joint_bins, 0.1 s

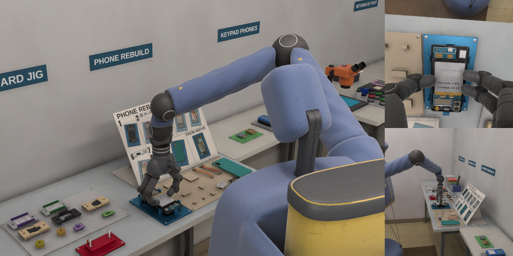R joints 117 9 -114 103 -64 22 72, 690 108 38, 0 0 -100, -37 93 0, 48, tips 0 -36 160, 15 35 162, -15 35 162. Torso joints 463. Base. Camera -699 555 935, 85 -34 -40, -37 -93 1

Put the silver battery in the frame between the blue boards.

128 128 128 128 128 127 128 55 128 128 128 128 128 128 128 128 128 128 128 128 128
